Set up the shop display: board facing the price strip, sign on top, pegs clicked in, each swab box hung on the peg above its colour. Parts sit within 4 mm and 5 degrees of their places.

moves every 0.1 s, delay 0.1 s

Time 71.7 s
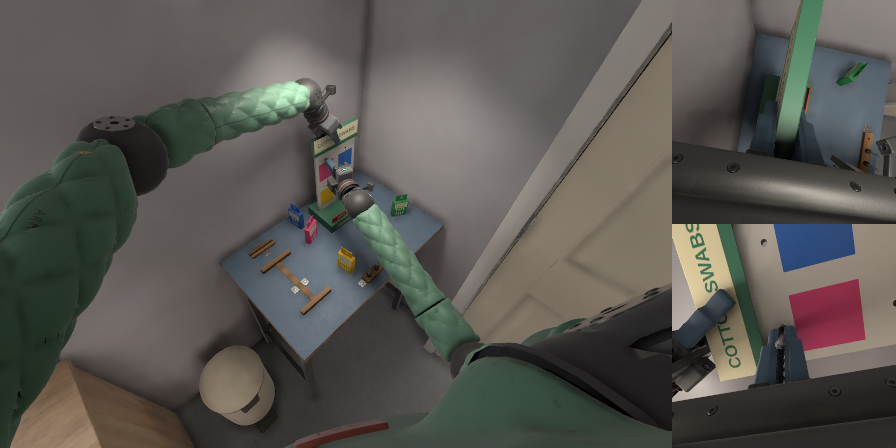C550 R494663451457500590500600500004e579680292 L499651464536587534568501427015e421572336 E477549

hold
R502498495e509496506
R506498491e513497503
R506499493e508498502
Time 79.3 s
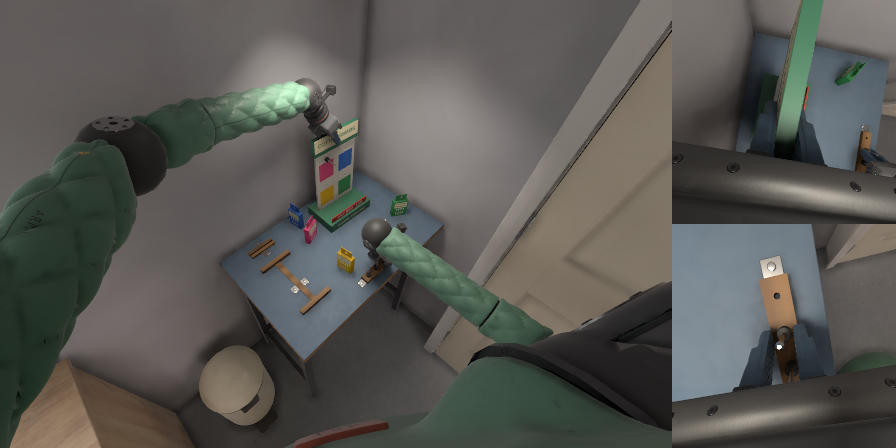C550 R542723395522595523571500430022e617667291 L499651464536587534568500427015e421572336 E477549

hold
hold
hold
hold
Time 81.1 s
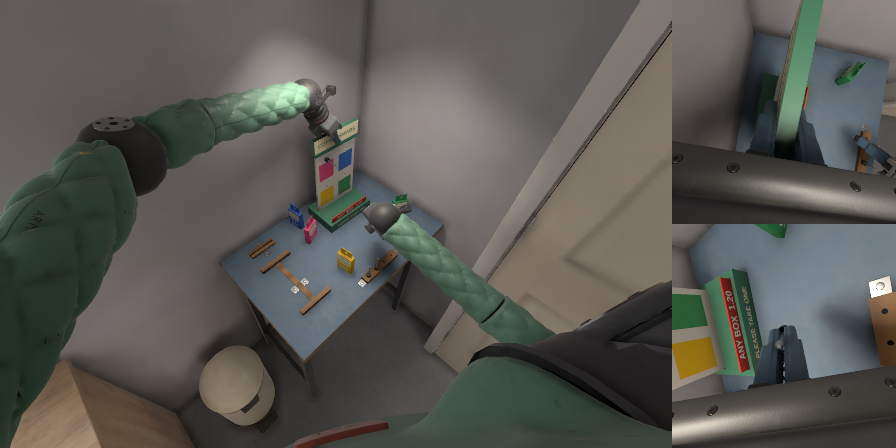C550 R533701419499579562560550438004e616668289 L499651464536587534568500427015e421572336 E477549

R489474529516500512500
R490473530515500512500
R489473529514499513500
R488472528515499513500e484506505
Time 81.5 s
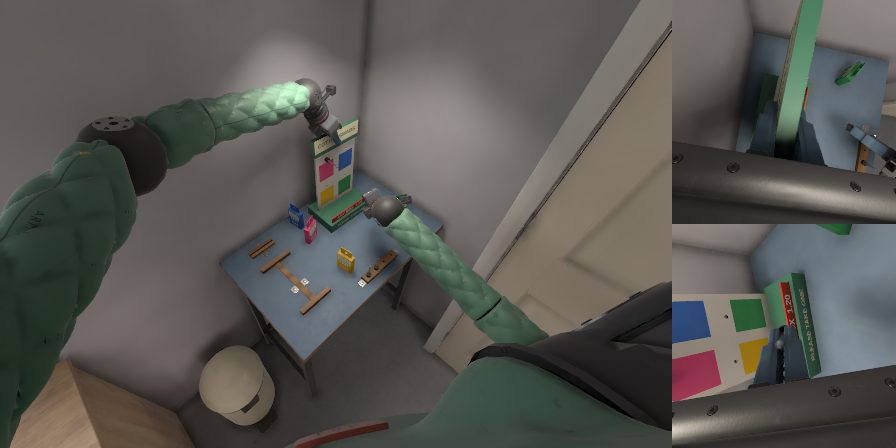C550 R528690433486562577548573451004e612670289 L499651464536587534568500427015e421572336 E477549

R489474527515499513500e484505506
R489473528514499514500
R489472527514498514500
R488472527514498514500
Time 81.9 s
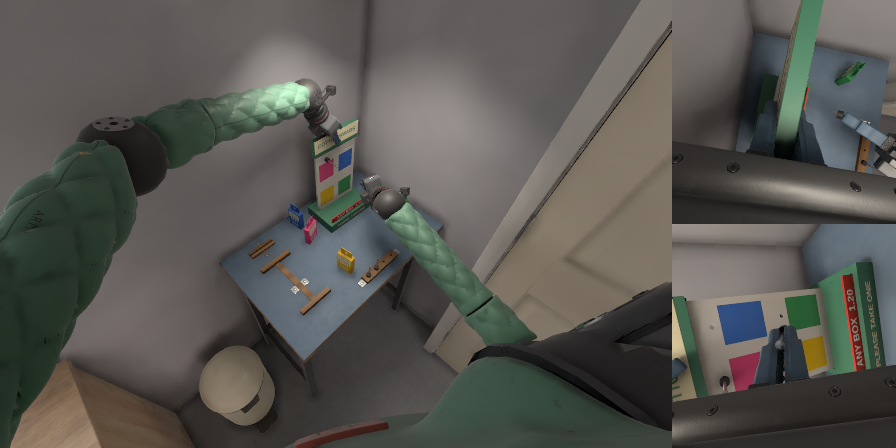C550 R523679445474540588532589469004e606672290 L499651464536587534568500427015e421572336 E477549

R488472527514497514500
R486474526513497513500
R485476526513496513500
R484481523512496513500
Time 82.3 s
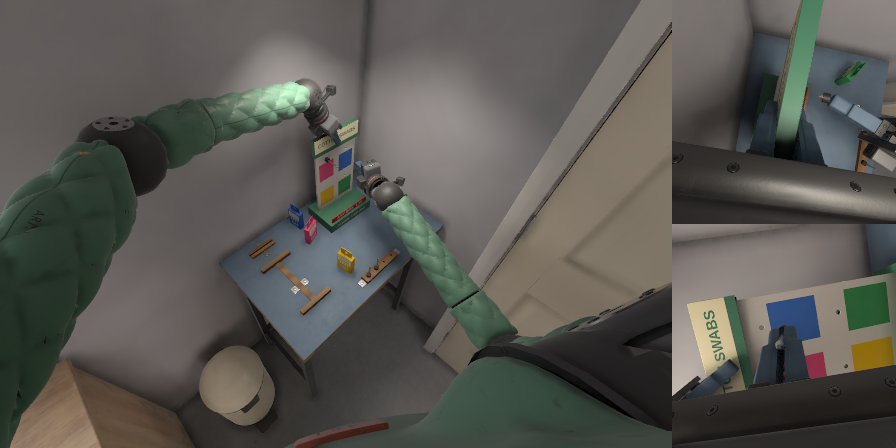C550 R518668457464516592514598488004e597674294 L499651464536587534568500427015e421572336 E477549

R487486518509497510500
R489492512506498507500
R494496505503499504500
hold
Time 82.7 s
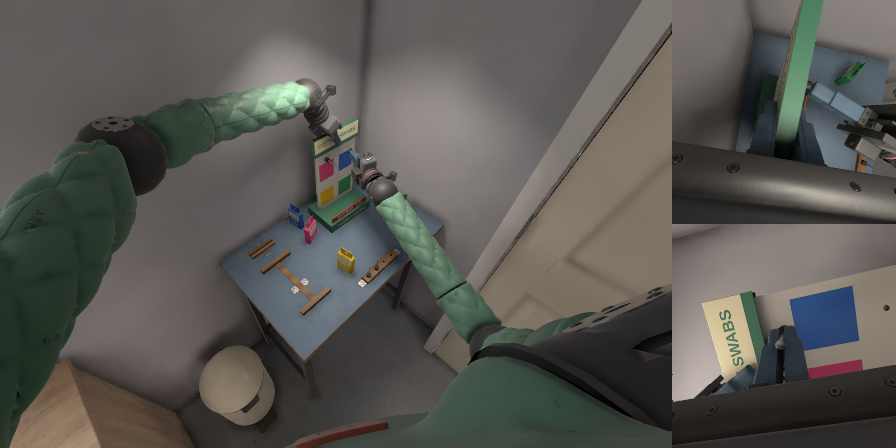C550 R513663464459500591500600500004e590674299 L499651464536587534568500427015e421572336 E477549

hold
R497498501
R495497504
R494498505
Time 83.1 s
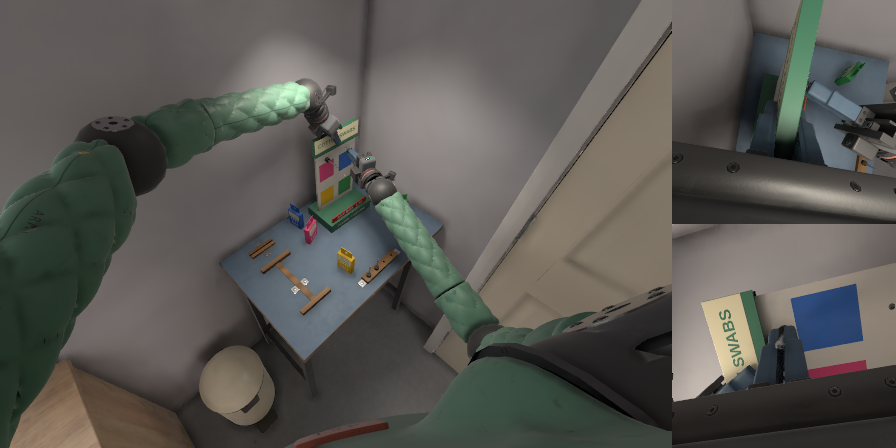C550 R512663465459499591500600501004e588675300 L499651464536587534568500427015e421572336 E477549

R495499504
R495498503
R495497504
R494497505
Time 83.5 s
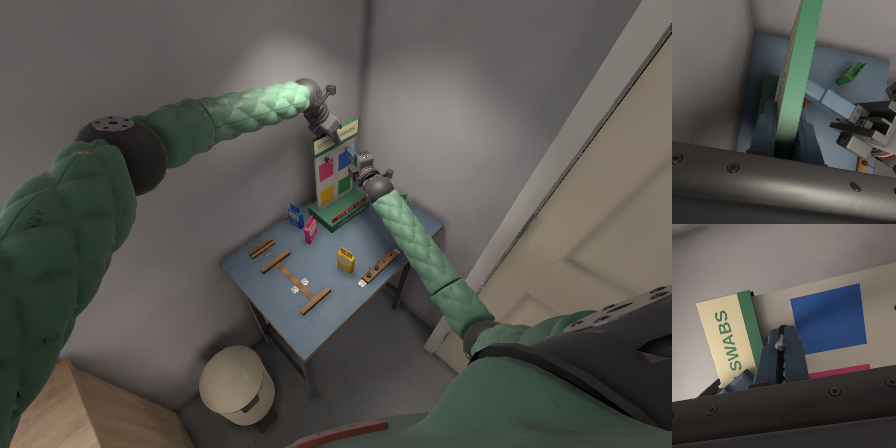C550 R511663467459500591500600500004e587674302 L499651464536587534568501427015e421572336 E477549

R493497506
R492497508
R492497509
hold
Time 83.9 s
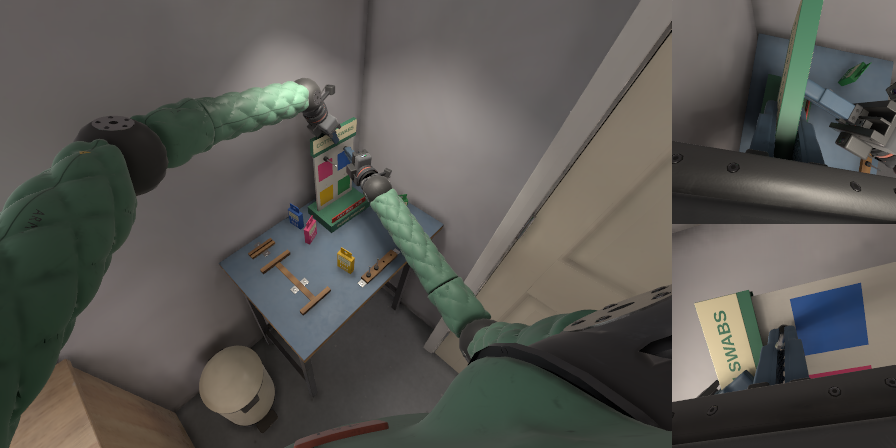C550 R509663468459500591500600500004e585674303 L498651465535587535568502427015e421572336 E477549

hold
R498497502
R500497498
R502497496
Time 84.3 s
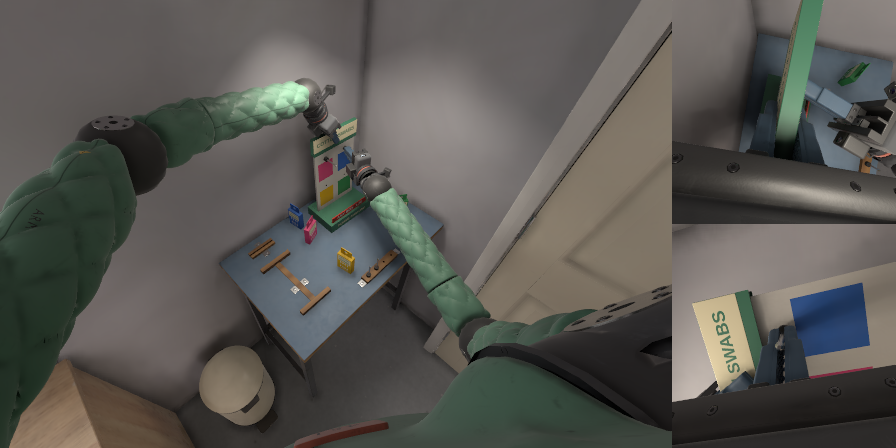C550 R509663468459500591500600500004e585674304 L498651464535587535568502427015e421572336 E477549

R502497495
hold
R500497497501499500500
hold
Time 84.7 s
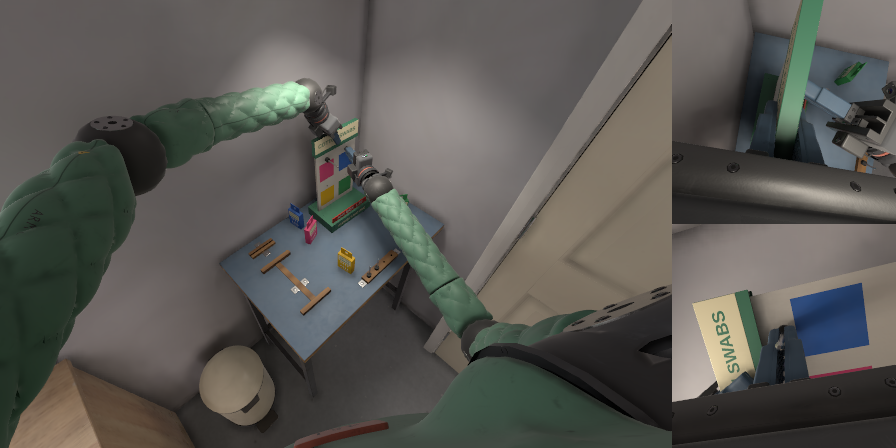C550 R510663467459500591500600500004e586674302 L499651463536587534568500427015e421572335 E477549

hold
R500497497500500500518
hold
hold
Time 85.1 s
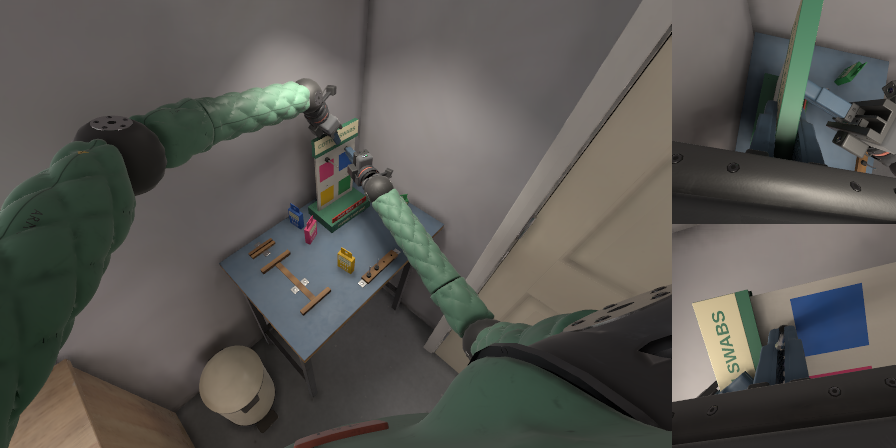C550 R510663467459500591500600500005e587674303 L499651463536587534568500427015e420572335 E477549

hold
R500499497
R505499487
R510499476e513503486
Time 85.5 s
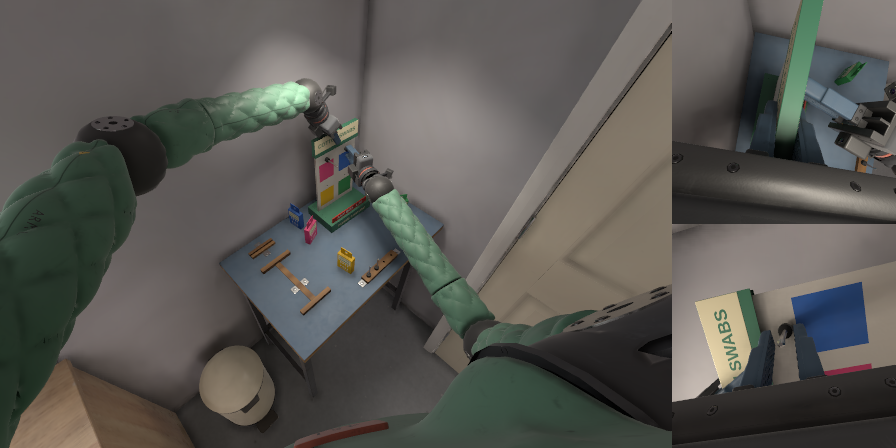C550 R511663466459500591500600501022e587674302 L499651464536587534568500427015e421572336 E477549

R513501470498501497500e517503482
R513503469495502493500
R513505469491503490500
R513509468488504487500
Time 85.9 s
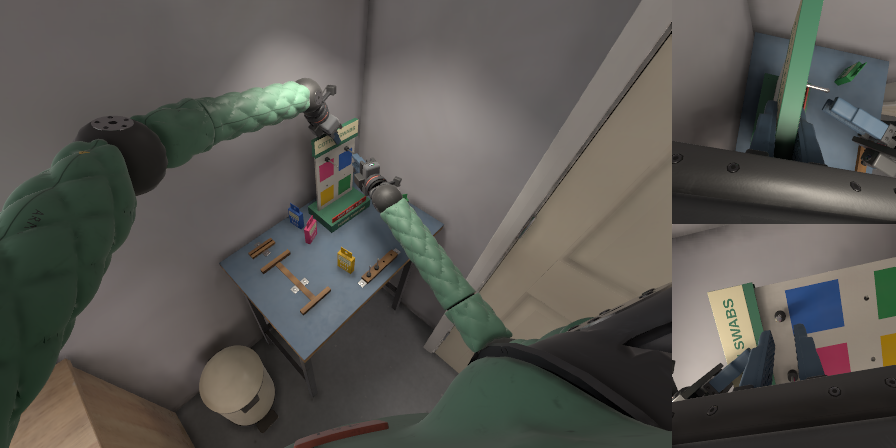C550 R516664454461507592507600495022e594676293 L499651464536587534568500427015e421572336 E477549

R512511467487504486500
R511513468487503486500e520494494
R511515468487503486500e522492497
R510516468487503486500
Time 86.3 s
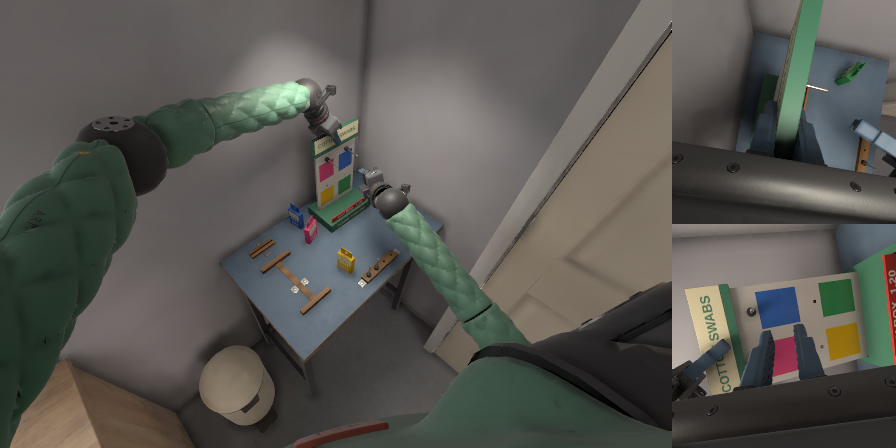C550 R522670441470532590526593475022e603675286 L499651464536587534568500427015e421572336 E477549

R509516468486502486500
R508517467485501486500e516491504
R508518468486501487500e515491505
R508518467486501487500
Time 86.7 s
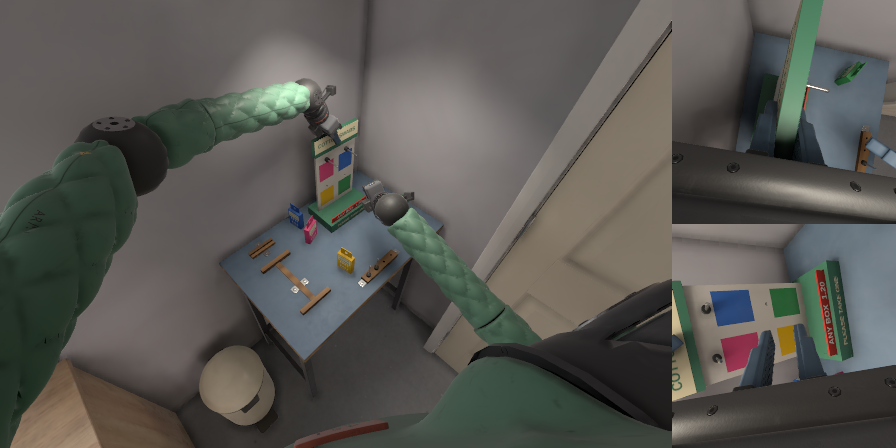C550 R526678427481555581544579457022e611672284 L499651464536587534568500427015e421572336 E477549

R507519468485500487500
R506519468485500487500
R506519468485500488500e505495509
R506519467484499488500e505495510
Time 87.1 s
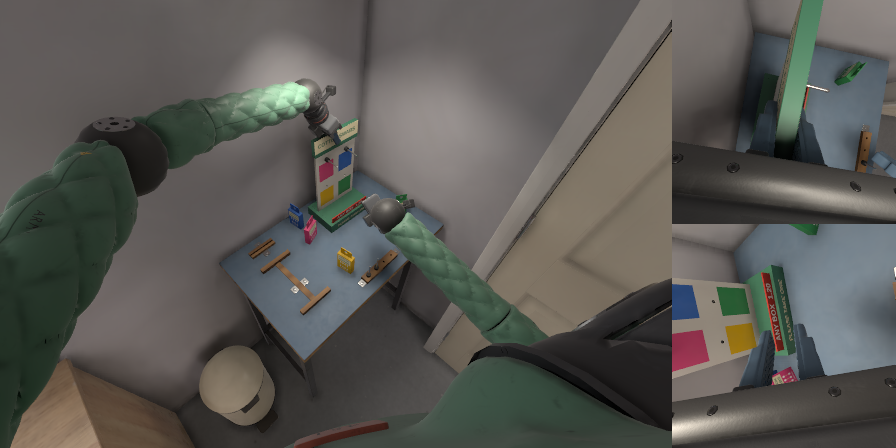C550 R529687413494573568557558442022e616669284 L499651464536587534568500427015e421572336 E477549

R506520468484499489500e502496510
R504521469484499489500
R504521469483499489500
R504521470483498490500
